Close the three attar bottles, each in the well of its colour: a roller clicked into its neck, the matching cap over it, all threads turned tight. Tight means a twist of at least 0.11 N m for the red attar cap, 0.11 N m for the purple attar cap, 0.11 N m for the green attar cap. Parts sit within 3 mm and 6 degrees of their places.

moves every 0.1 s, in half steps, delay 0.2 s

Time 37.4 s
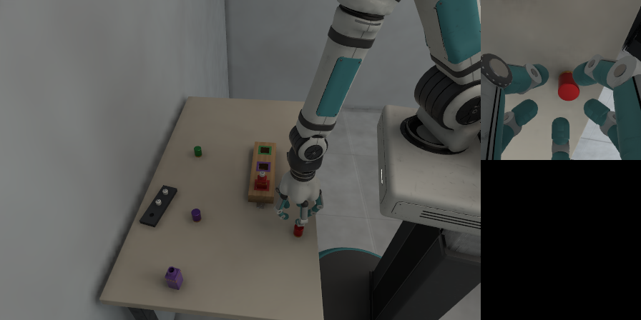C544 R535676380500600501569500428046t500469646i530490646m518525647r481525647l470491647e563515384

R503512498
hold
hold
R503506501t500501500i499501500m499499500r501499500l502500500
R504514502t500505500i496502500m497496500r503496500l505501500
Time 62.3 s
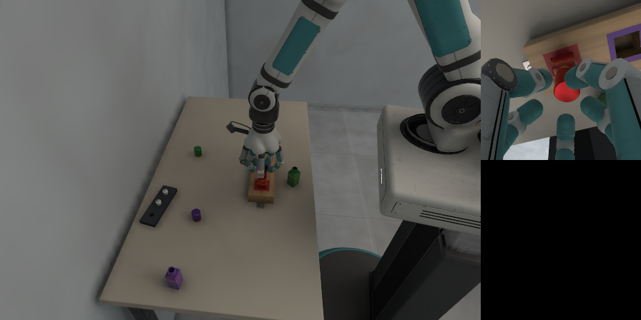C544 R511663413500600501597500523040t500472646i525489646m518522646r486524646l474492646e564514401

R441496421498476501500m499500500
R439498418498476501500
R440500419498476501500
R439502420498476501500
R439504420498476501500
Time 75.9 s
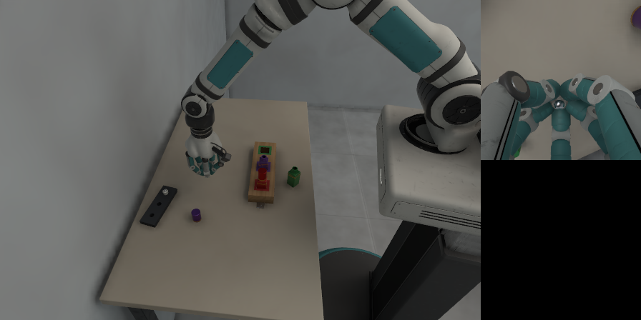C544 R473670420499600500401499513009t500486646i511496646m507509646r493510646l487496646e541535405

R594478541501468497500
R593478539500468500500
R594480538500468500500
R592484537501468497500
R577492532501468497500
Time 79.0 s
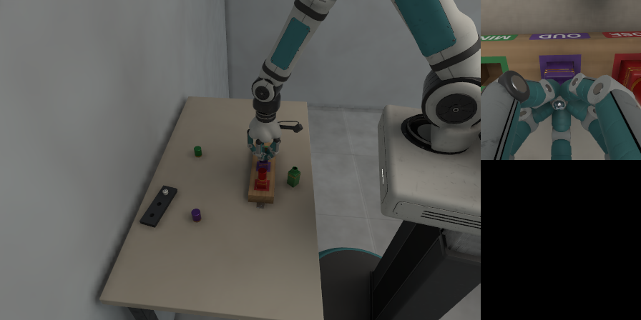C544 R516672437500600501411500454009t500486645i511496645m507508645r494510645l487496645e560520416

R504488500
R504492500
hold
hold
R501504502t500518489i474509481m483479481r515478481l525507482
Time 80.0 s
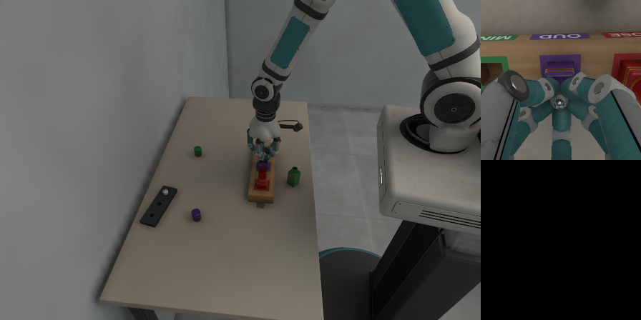C544 R516672438500600501411500454013t500484646i514495646m509510646r493512646l485496647e561520416

R503496501t500498499i502500499m501502499r498502499l498499499
R503492501t500493500i508498500m505508500r494507500l493497500
Rt500491500i509497500m506511500r493508500l491496500
Rt500494501i507498501m504508501r495506501l494498501
Rt500499501i503499501m502503501l498499501
hold
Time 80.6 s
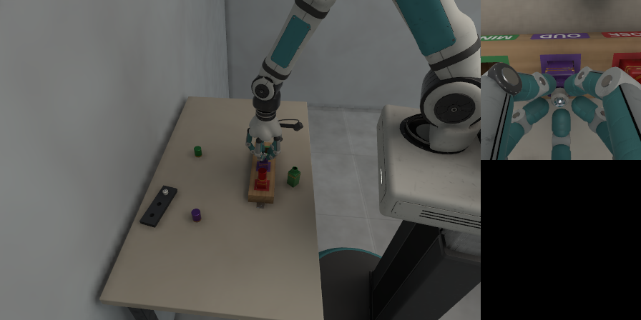C544 R516671438500600501411500454026t500477646i520494646m512516646r488517646l479494646e561519415

R502500499
hold
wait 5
Rt500504500i496501500m498497500r502498500l504501500
Rt500505500i495502500m497496500r503496500l505501500
Rt500505500i495502500m497496500l505502500
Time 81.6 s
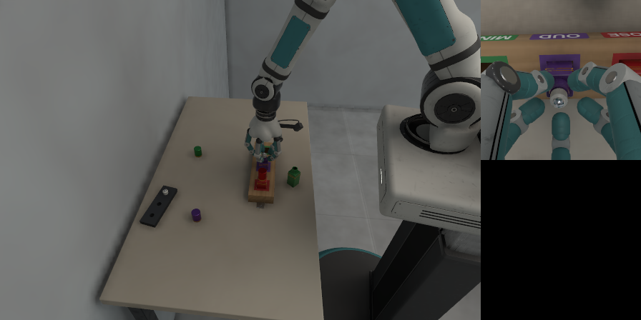C544 R516671437500600501411501454032t500476647i523493647m514519647r486520646l477493647e561519415

Rt500505500i495502500m496496500r503496500l505502500
Rt500505500i495502500m496496500r503496500l505502500
Rt500505500i494502500m497496500r503496500l506502500
Rt500505500i494502500m497495500r503496500l506502500
Rt500501500i494502500m497495500r503496500l502500500
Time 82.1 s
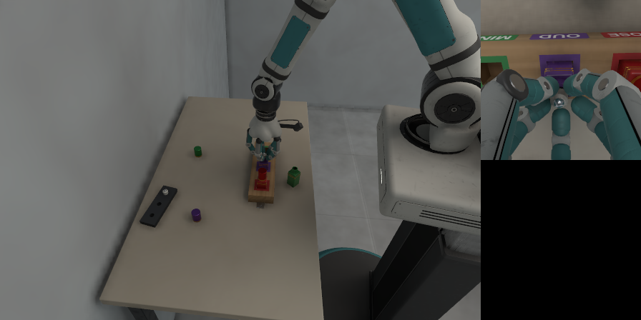C544 R516671437500600501411501454017t500485647i515495647m509513647r490514647l484495647e561519415

Rt500505497i492502495m495493495r504494496l509502495
Rt500515490i479507484m487482485r512483486l522507484
Rt500524483i469510473m481474474r519474475l533511473
Rt500525482i467511471m480472472r520473473l535512470
R503504501
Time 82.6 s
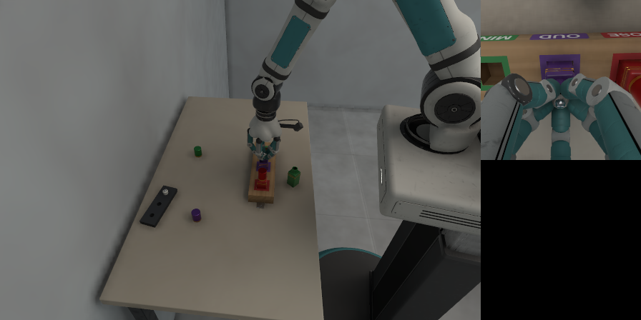C544 R516671437500600501411501454010t500487646i512496647m508511647r492511646l487496647e561520415

R503514501
R502522499r519473474
R502534499l534511471
R502538499
hold
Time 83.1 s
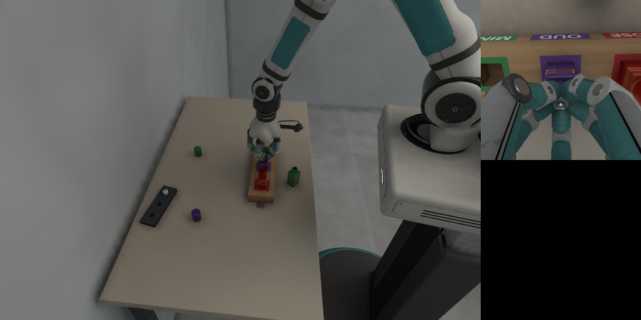C544 R516672438500600501411500454009t500488646i511496646m507510646r492511645l488496646e560520416

R502528499
R502512499
R502500499
R502490499
R502486499
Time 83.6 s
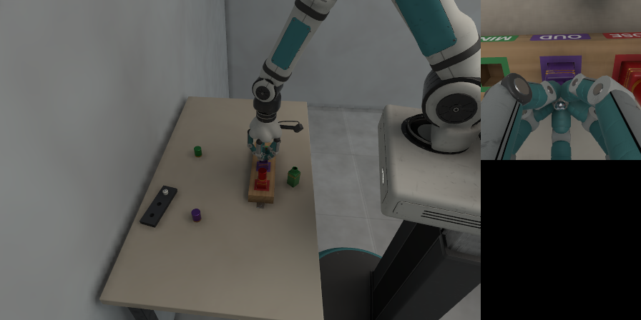C544 R516672438500600501411500454009t500488646i511496646m507510646r492511645l488496646e561520416

hold
hold
hold
hold
R503504501t500513493i482506488m489485488r511485489l519506488
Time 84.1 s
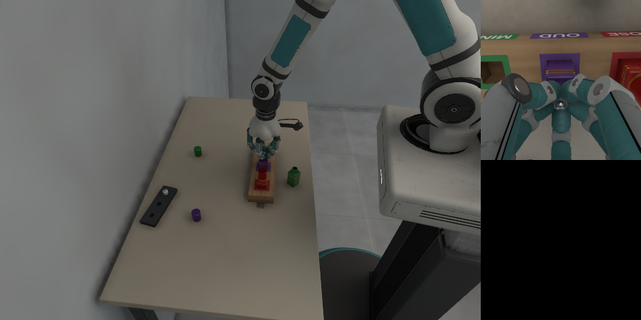C544 R516670437500600501411501454009t500488646i511496646m507510646r492511645l488496646e561519415

R503510501t500501500i499500500m500499500r500499500l501500500
Rt500499500i501500500m500501500r500501500l499500500
Rr500500499
Rt500500499i500500499m500500499r500500499l500500499
Rt500499499i500500499m500500499r500500499l500500499
R502490499t500495499i504499499m503503499r497503499l496499499
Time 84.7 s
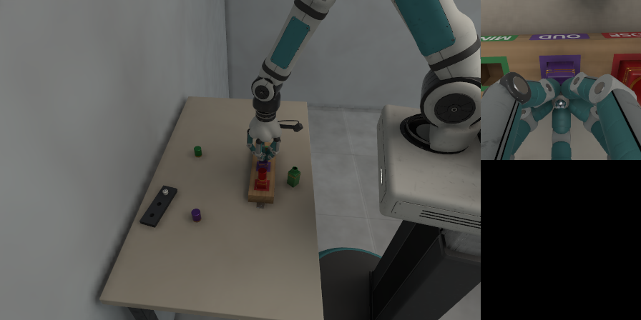C544 R516672437500600501411501454014t500485646i514496647m509512646r491513646l485495647e561520416

R502478499t500490500i510497500m506508500r494508500l491497500
R499462498500494500500t500488501i512496501m507510501r492510501l488496500
R493450493500486500500t500489501i512496501m507510501r492510501l488496500
R475454475498478501500r495506501
R457468461498474501500t500496500i505498500m503504500
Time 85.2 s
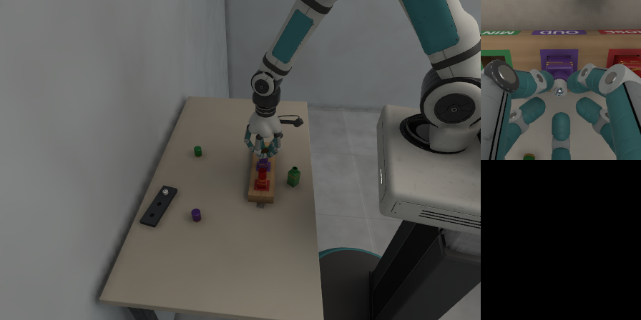C544 R515664436500600501414501449038t500473646i525492646m516521646r484522646l474491646e565516413

R438486446500470500500
R428502437500470500500
R424514432500470500500
R425520433500470500500
R428524434498470501500
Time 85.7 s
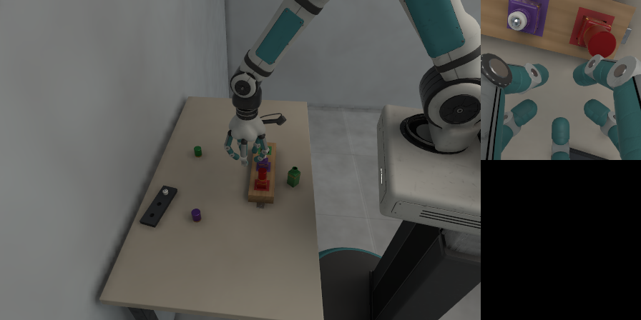C544 R498662421500600501431501427046t500469646i530490647m518525646r481525647l470490646e558519405

R428526434498470501500
R428528437498470501500
R428532437498470501500
R431536439498470501500
R436538443499470503500
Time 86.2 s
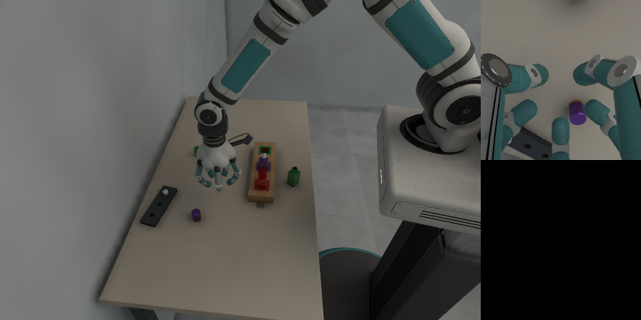C544 R479669404501600500453501412047t500469646i530490647m518525646r481525647l470490646e547528399

R450538454499470503500
R464536466498470501500
R479528482498476501500
R491520494501484502500
R500508500501492502500
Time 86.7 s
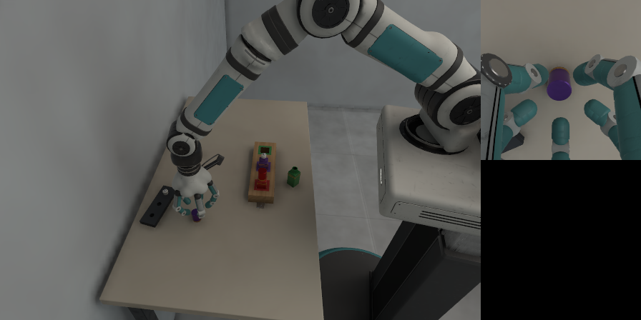C544 R464680391501600500480500402047t500469646i530490647m518525646r481525647l470490646e535542392

hold
hold
R501498502
R501500502t500501500i499501500m499499500r501499500l501501500
R503506501t500505500i495502500m497496500r503496500l504502500
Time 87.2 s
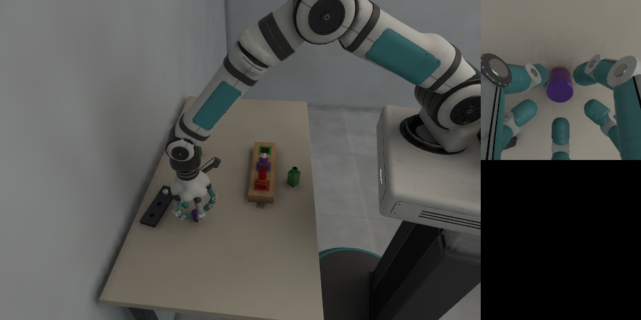C544 R463682391500600501485501401047t500469646i530490647m518525646r481525647l470490646e533545391

R503512501
R501520502t500505500i495501500m497496500r503496500l504501500
R501522502t500505500i495501500m497496500r503496500l504501500
R504516502t500505500i495501500m497496500r503496500l504501500
R501506502t500505500i495502500m497496500r503496500l504501500
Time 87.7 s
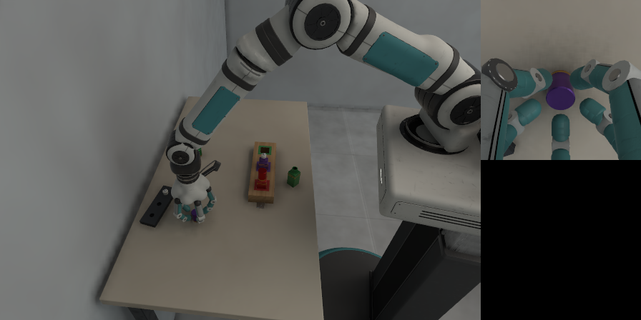C544 R463686391501600501485501401034t500475647i524492647m515520647r485520647l475492646e532548391

R501502502t500505500i495502500m497496500r503496500l504501500
Rt500505500i495502500m497496500r503496500l504501500
Rt500501500i495502500m497496500r503496500l504501500
Rt500499499i500500499m500500499r501500499l504502500
Rt500499499i500500499m500500499l504502500
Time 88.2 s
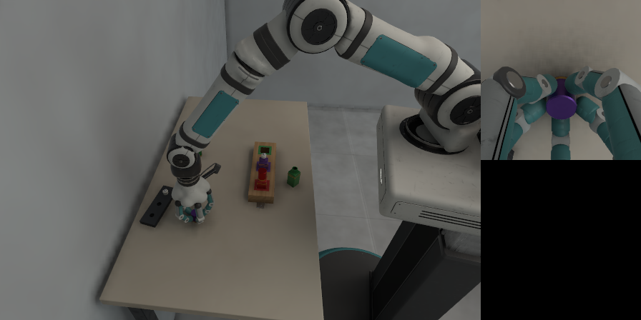C544 R463687391500600501485501401024t500481647i519494648m512516648r488516648l480493646e531549391

R504498502t500504498i494502497m497495497r504495497l503501498
R504488502498494501500t500508497i488504495m493490495r507490495l508503495
R508478505498486501500t500509497i486505494m491488494r508488494l510503494
R521466518500478500500
R537458533500472500500t500508496m492490494r509490494
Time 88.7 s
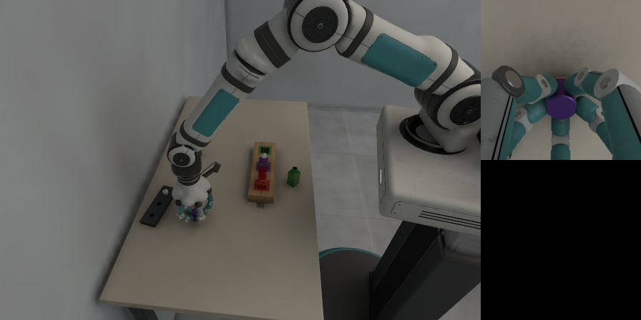C544 R463686391500600500490500401022t500481646i518494647m511515647r488515647l482494646e532547392

R554452549500470500500i487504493
R569452558500470500500l509504495
R575452564500470500500
R576454566502470499500
R576458568501470497500t500509496i486504493m492489493r510489493l510504495
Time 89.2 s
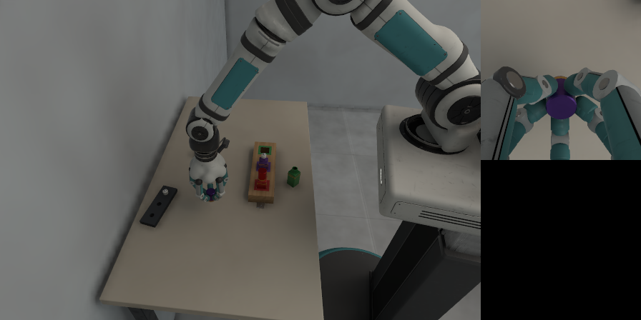C544 R477675403500600500515500401022t500481646i518494647m511515647r488515647l482494646e540535397

R576460568499470498500t500510495i485504492m491488492r511488492l511504494
R577460567500470500500t500511495i483504491m490486491r512487491l512505493
R580460568502470499500t500511494i482505490r512487490l513505493
R578466569502470499500
R575472567500470500500l513504493
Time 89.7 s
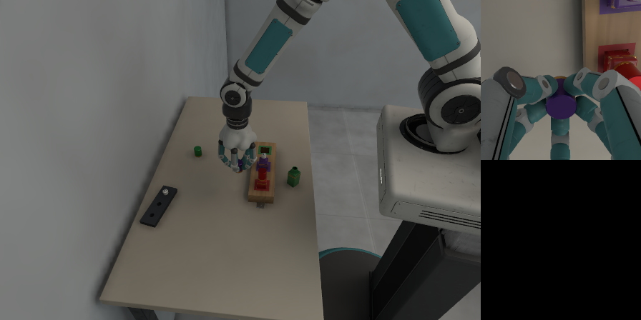C544 R500662423500600500546500411021t500482646i517494647m511515647r489515647l482494646e559518406

R566484558499470498500m489486490
R555496546501470497500
R532508529502476499500
R516514514502482499500
R508510505
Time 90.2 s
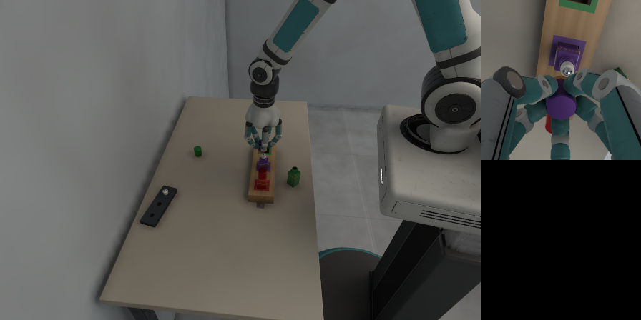C544 R515659437500600500568500427021t500481646i517494647m511515647r489515647l483494646e568514412

hold
hold
R502504499m489487491l512504494
R502512499
R500516500
R503518501
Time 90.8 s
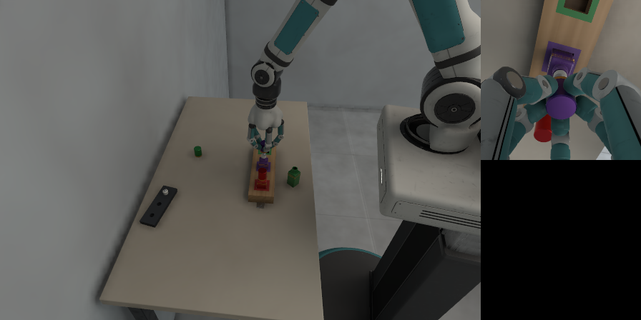C544 R516662438501600500571500429021t500481646i517494647m511515647r489515647l482494646e567515413

R503520501
R503520501
R503516501
R503512501
R503510501
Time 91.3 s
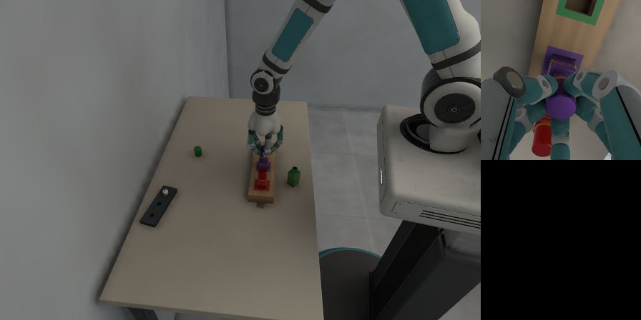C544 R516667438501600500571500429021t500481646i517494647m511515647r489515647l482494646e563518415

R501506502499504503500
R501502502499522503500
R503502501500548500500
R503502501500574500500
R503502501500594500500
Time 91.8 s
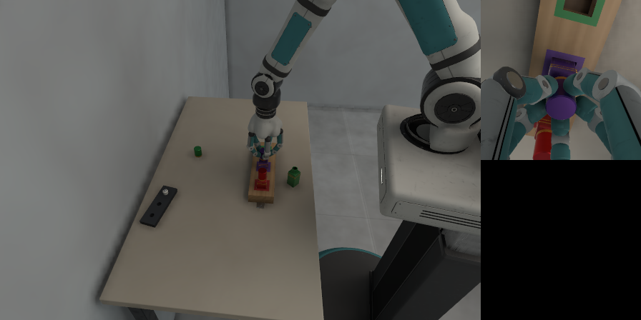C544 R516669438500600500566500424021t500482646i517494647m511515647r489515647l482494646e562519415

R503502501500602500500t499512494m488487490r513487490l511503494
R502502499500602500500
R502502499500602500500
R503502501500602500500
R503502501501604502500
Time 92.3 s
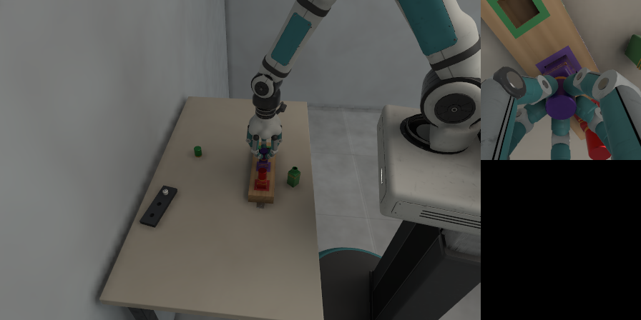C544 R516669438501600500477500403021t500482646i517494647m511515647r489515647l482494646e562519415

R503502501501604502500
R503502501500602500500
R503502501500602500500
R503502501500604500500
R503502501500604500500
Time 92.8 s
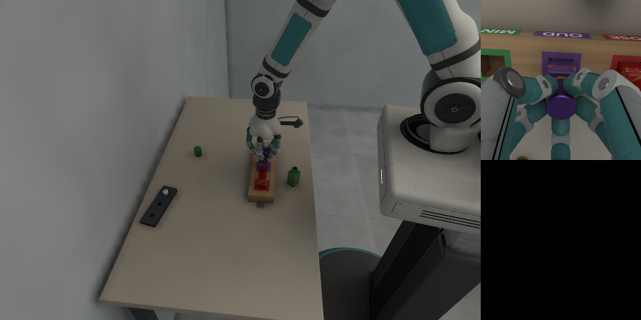C544 R516669438501600500407501464021t500482646i517494647m511515647r489515647l482494646e562519415

R504502502501602502500
R504502502501602502500
R503502501500604500500t499512494i482505489m488488491r512486490l511502495
R503502501500604500500
R503502501500602500500
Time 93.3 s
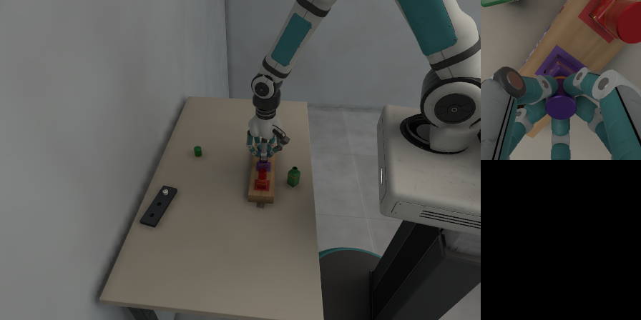C544 R516670438500600500418500557021t500482646i517494647m511515647r489515647l482494646e562519415

R504502502500602500500
R504502502501604502500
R503502501501604502500
R504502500500602500500
R503502501500602500500
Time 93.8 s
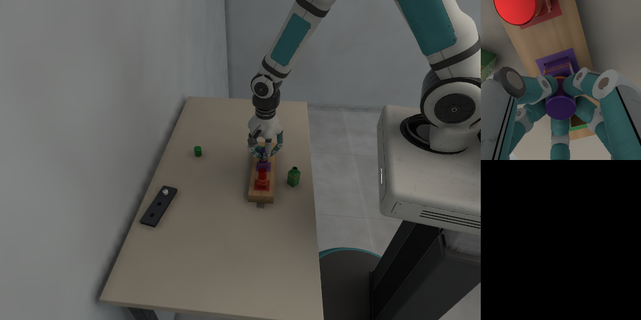C544 R516670438500600500502500600021t500482646i517494647m511515647r488515647l482494646e562519415

R503502501500602500500
R504502500500602500500t499512493i483505490
R503502501500604500500t499512493r513487490
R503502501500604500500t499512493
R503500501501590502500t499512494
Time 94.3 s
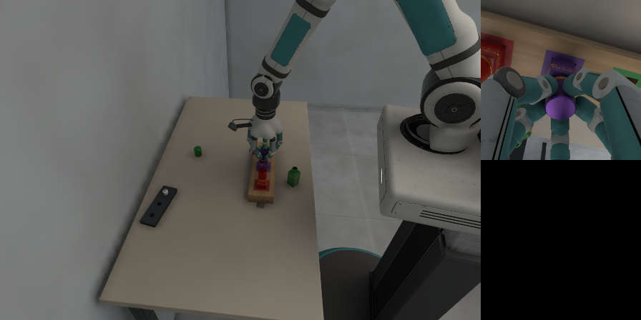C544 R516670438500600500578500563021t500482646i517494647m511515647r488515647l482494646e562519415

R504500500501572502500t499512494
R503502501500546500500t499512494
R503500501500520500500t499512494
Rt499512494
Rt499512494
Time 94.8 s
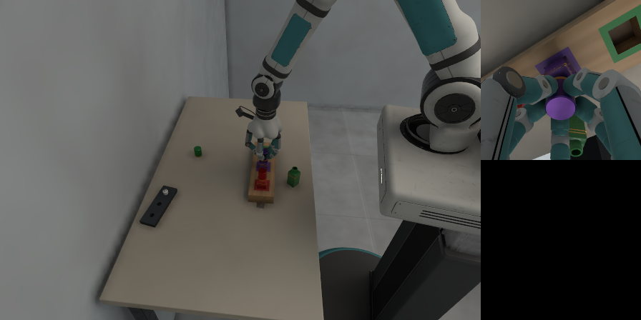C544 R516670438500600500600500493021t500482646i517494647m510515647r488515647l482494646e562519415

Rt499512494i484505491m489488492l511503495
Rt499506497i492502496m495494496r506494496l505501498
R503500501500502500500t500499500i499500500m500499500r500500501l501500500
R503500501500504500500i501500500m500501500r500501500l499500500
Rm500501500
R503502501500486500500t500499499i500500499r500500499l499499499
R503502501500462500500i501500499m500501499r499501499l499499499
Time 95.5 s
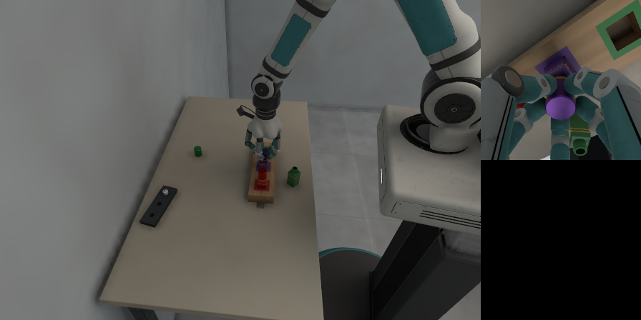C544 R516670438500600500600500490025t500480647i519494647m512516647r487516648l481494647e562519415

R503500501500436500500t500494500i506498500m503505500r497505500l495498500
R503498501500412500500i507497499m504505499r497506499
R503498501500400500500t500497501i505498500m503503500r498504500
R503498501500398500500i502500500r500501500l499500500
R503498501499400498500
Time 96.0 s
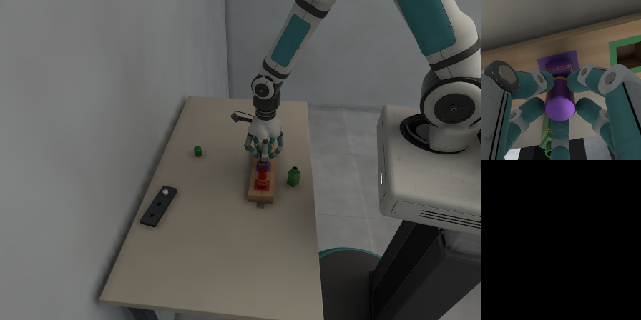C544 R516670438500600501589500545035t500474646i524492646m514520646r485521646l476492647e562519415

R503498501499400498500
R500498500498398501500i499500500
R502500499498398501500
R503500501500398500500
R503498501500398500500
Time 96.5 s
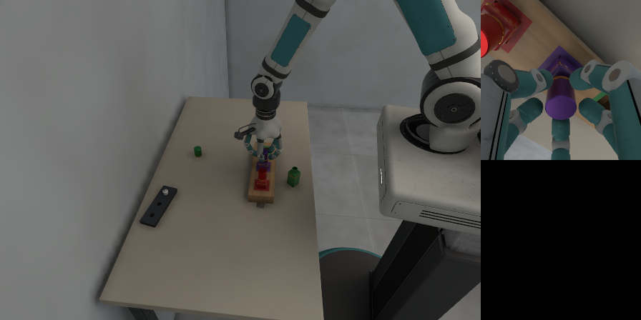C544 R516670438500600500513500599035t500475647i525492646m515521647r485521647l476492647e562519415

R503498501500398500500
R503498501500398500500
R501498502500398500500
R501498502500398500500
R503500501500398500500
